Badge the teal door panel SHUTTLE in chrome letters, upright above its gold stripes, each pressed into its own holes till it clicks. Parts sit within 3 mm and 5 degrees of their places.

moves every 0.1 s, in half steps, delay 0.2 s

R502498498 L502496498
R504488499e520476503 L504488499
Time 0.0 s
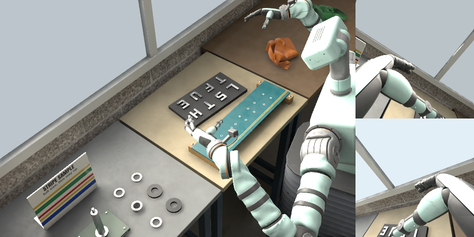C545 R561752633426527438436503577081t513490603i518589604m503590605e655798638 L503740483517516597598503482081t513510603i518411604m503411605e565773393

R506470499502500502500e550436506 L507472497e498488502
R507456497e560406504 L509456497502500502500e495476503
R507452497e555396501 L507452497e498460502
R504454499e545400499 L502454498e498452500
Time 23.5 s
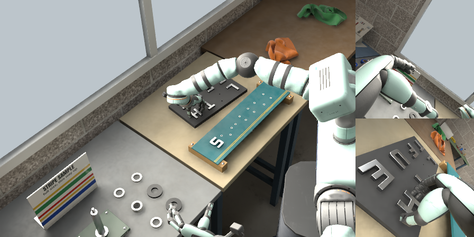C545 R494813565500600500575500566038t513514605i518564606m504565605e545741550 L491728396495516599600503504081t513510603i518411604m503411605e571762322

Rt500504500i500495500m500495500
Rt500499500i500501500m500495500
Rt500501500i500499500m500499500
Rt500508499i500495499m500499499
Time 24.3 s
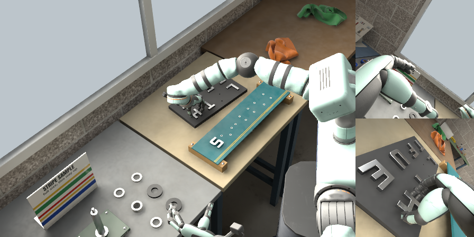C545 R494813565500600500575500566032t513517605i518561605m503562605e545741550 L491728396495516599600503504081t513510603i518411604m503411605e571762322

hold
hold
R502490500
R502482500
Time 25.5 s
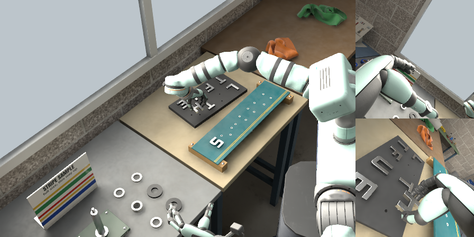C545 R496801562500600500587500549031t512517604i517561605m503561605e546734550 L491728396495516599600503504081t513510603i518411604m503411605e571762322

R534496465498588500500
R536498466498590500500
R537500464498592500500e540532562
R537500464498592500500e553542572
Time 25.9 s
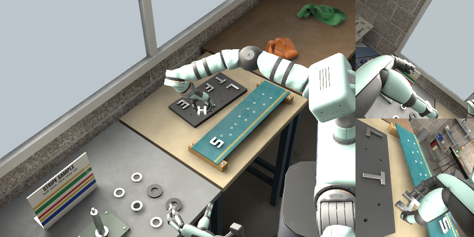C545 R502799554499600500599501488031t512517604i517561605m503561605e548735553 L491728396495516599600503504081t513510603i518411604m503411605e571762322

R536500466498590500500e563542571
R534498465498590500500
R535496463498592500500
R535496461498592500500
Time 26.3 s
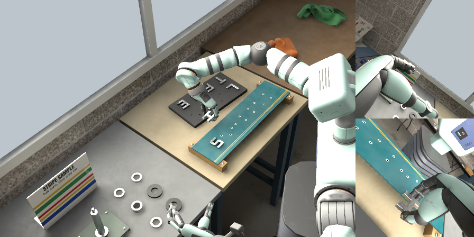C545 R509800546500600501569501428031t512517604i517561605m503561605e560742568 L491728396495516599600503504081t513510603i518411604m503411605e571762322

R533498461498592500500
R533498463498592502500
R533502463498592502500
R533506463498590502500
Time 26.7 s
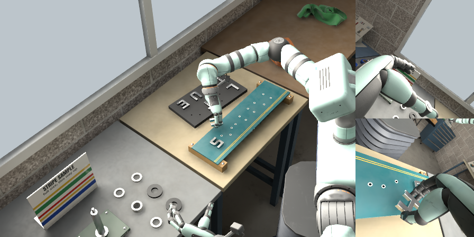C545 R516800538500600501507501400031t512517604i517561605m503561605e578748581 L491728396495516599600503504081t513510603i518411604m503411605e571762322

R530506467498578502500
R525508472498564502500
R515508480498544502500
R510506488498526502500
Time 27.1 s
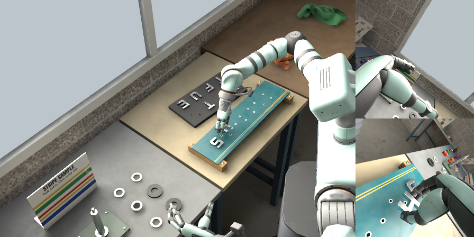C545 R523801531500600501447501415031t512517604i517561605m503561605e594746586 L491728396495516599600503504081t513510603i518411604m503411605e571762322

R505506495
hold
R502500500
hold
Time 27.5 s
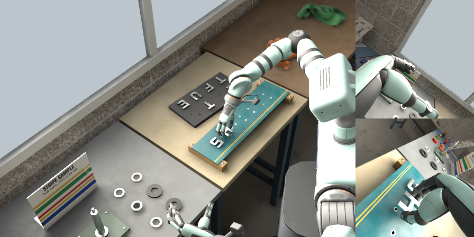C545 R524803528500600500434500425031t512517604i517561605m503561605e598745587 L491728396495516599600503504081t513510603i518411604m503411605e571762322

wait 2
R504500501498500500500
hold
R502500498
R502502498
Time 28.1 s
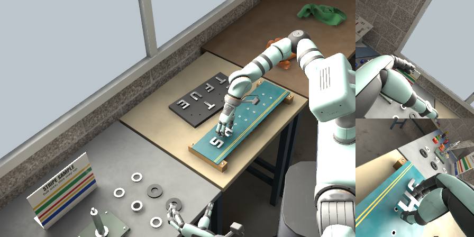C545 R524804528500600500434500425031t512517604i517561605m503561605e598745587 L491728396495516599600503504081t513510603i518411604m503411605e571762322

R502504500
R502506500
R502506500
R502506500e496500499
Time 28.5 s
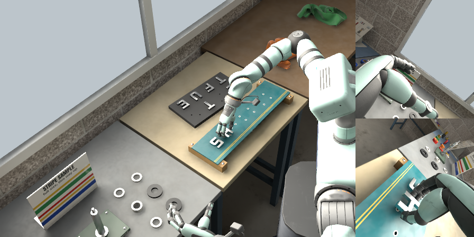C545 R524805528500600499434499425031t512517604i517561605m503561605e598746587 L491728396495516599600503504081t513510603i518411604m503411605e571762322

Re496498499
hold
hold
hold
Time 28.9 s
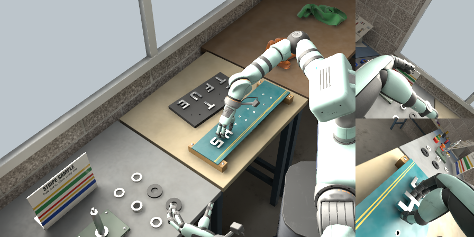C545 R524806528500600499434499425031t512517604i517561605m503561605e597746587 L491728396495516599600503504081t513510603i518411604m503411605e571762322

R502500500t500508499i500494499m500497499
Rt500499500i500499500m500499500
Ri500501500m500501500
Rt500499500i500502500m500502500
Rt500499500i500502500m500503500
